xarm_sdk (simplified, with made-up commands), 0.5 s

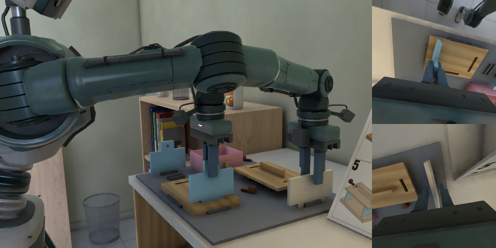R 618 -198 75, 0 0 -100, 15 -99 0, 28. L 403 -127 95, -1 0 -100, -14 99 0, 8. Base. Camera 122 -857 347, 29 94 -18, 95 -30 -4
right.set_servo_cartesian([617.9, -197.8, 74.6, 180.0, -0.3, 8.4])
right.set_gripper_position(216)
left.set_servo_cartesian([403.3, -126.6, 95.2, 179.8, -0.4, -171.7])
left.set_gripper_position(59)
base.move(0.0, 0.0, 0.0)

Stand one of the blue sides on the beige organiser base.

right.set_servo_cartesian([617.7, -197.0, 62.9, 179.7, -0.4, 8.4])
left.set_servo_cartesian([403.3, -126.7, 88.8, 179.8, -0.4, -171.8])
left.set_gripper_position(0)
